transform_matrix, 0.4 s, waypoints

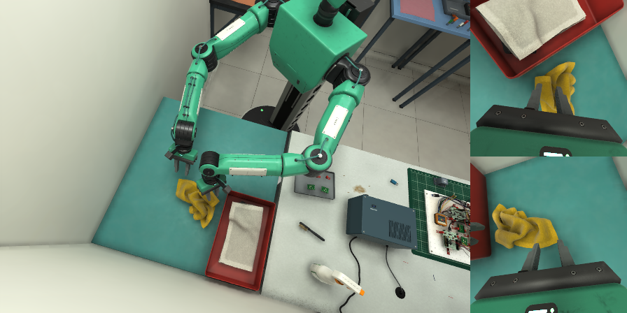R 823 85 111, 41 32 -85, 56 -83 -4, 36. L 779 256 113, 18 33 -93, 98 -12 15, 28. Base. Camera 878 399 1020, -29 -23 -93, -79 61 10
right matrix: 0.722 0.558 0.409 0.823 0.460 -0.829 0.319 0.085 0.517 -0.042 -0.855 0.111; gripper: 0.036
left matrix: 0.057 0.981 0.184 0.779 0.937 -0.116 0.329 0.256 0.344 0.154 -0.926 0.113; gripper: 0.028
base: 0.000 0.000 0.000

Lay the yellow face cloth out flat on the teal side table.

right matrix: 0.672 0.584 0.455 0.850 0.482 -0.812 0.330 0.091 0.562 -0.002 -0.827 0.057
left matrix: -0.124 0.983 0.137 0.766 0.920 0.062 0.387 0.266 0.372 0.174 -0.912 0.057
